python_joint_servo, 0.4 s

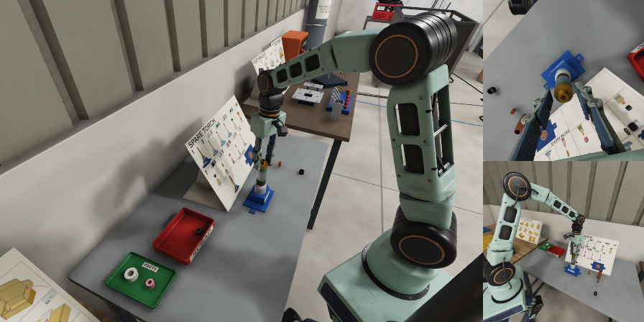R joints -26 21 -20 103 9 58 172, 491 84 188, 0 1 -100, -19 98 1, 44. Torso joints 304. Base. Camera -54 491 721, 68 -40 -62, -49 -87 3
arm.servo_j([-0.458, 0.361, -0.351, 1.791, 0.159, 1.013, 2.995])
arm.gripper.move(0.044)
torso.move(0.304)
base.move(0.000, 0.000, 0.000)

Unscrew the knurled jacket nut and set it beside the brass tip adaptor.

arm.servo_j([-0.885, 0.496, -0.921, 1.793, 0.456, 1.078, 3.015])
